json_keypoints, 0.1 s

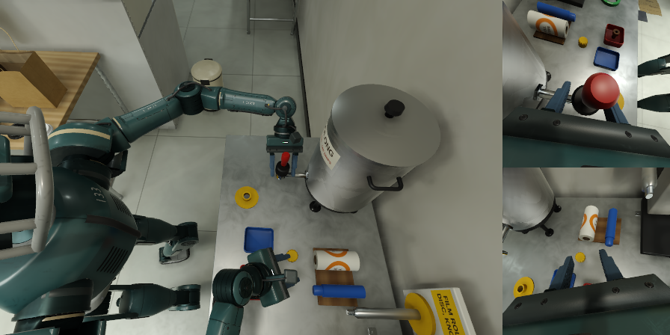R 533 -132 188, 67 13 -73, 18 -98 0, 48. L 582 159 159, -9 -67 -74, -99 14 -1, 57. Base. Camera 421 -180 839, 8 48 -87, 99 -14 1
{"right": {"points": [452.7, -147.2, 276.1, 527.1, -98.8, 188.4, 539.5, -165.6, 188.4]}, "left": {"points": [592.5, 239.1, 248.2, 543.4, 164.6, 159.2, 619.7, 153.7, 159.6]}, "base": [0.0, 0.0, 0.000]}

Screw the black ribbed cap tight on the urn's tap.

{"right": {"points": [452.4, -147.0, 276.3, 526.8, -98.6, 188.7, 539.2, -165.4, 188.7]}, "left": {"points": [565.3, 237.9, 249.2, 550.0, 149.9, 160.2, 624.3, 170.3, 160.6]}, "base": [-0.1, 0.1, 0.000]}
